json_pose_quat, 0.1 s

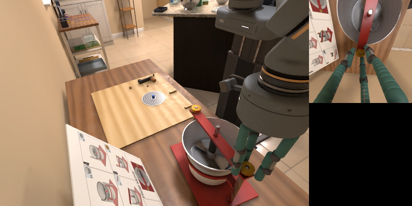R 546 492 187, 4 6 -100, -69 -72 -7, 36. Camera 785 587 533, -30 -71 -63, -89 44 -7
{"arm": {"position": [0.546, 0.492, 0.187], "rotation": [0.034, -0.927, 0.374, -0.009], "gripper": 0.036}}

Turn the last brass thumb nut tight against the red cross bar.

{"arm": {"rotation": [0.035, -0.986, 0.160, -0.017]}}
